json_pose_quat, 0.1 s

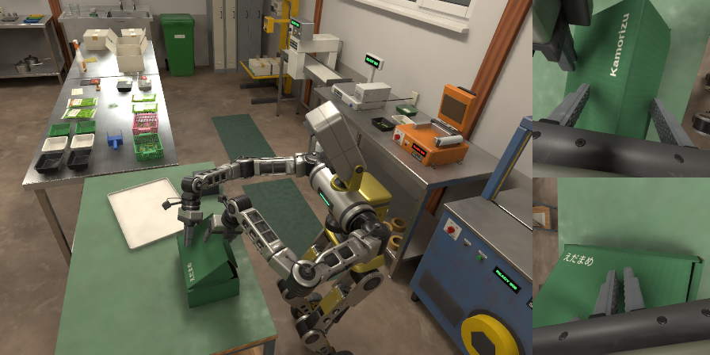R 617 -49 983, 22 51 -83, 30 -84 -44, 9. L 512 -12 1008, 30 -29 -91, -95 -1 -31, 82. Base. Camera 664 817 1880, -29 -76 -58, -94 33 5
{"right": {"position": [0.617, -0.049, 0.983], "rotation": [0.252, -0.948, -0.120, -0.150], "gripper": 0.009}, "left": {"position": [0.512, -0.012, 1.008], "rotation": [0.005, -0.678, 0.704, -0.213], "gripper": 0.082}, "base": [0.000, 0.000, 0.000]}

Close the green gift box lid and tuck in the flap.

{"right": {"position": [0.617, -0.049, 0.982], "gripper": 0.010}, "left": {"position": [0.515, -0.012, 1.007], "rotation": [0.036, -0.668, 0.703, -0.243], "gripper": 0.077}}
